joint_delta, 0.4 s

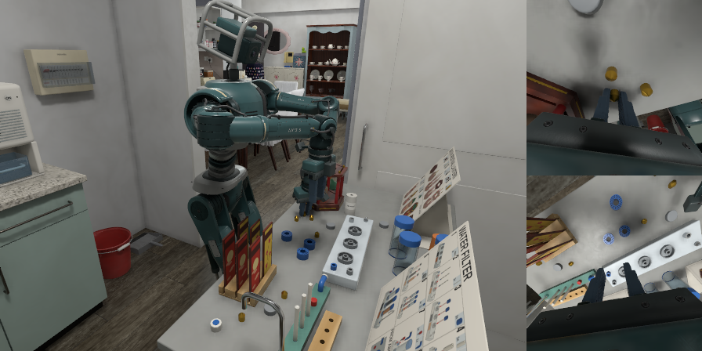R joints 101 58 -102 110 95 -86 70, 430 -260 1042, 0 0 -100, 32 95 0, 33. L joints 89 -1 -127 91 -82 61 41, 335 0 836, -14 15 -98, -73 -68 0, 16. Torso joints 464. Base. Camera 592 -1092 1436, -35 86 -37, 93 38 1

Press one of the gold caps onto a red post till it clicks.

R504499491501500506501500 L541510515534526512504484 T502 B500500500
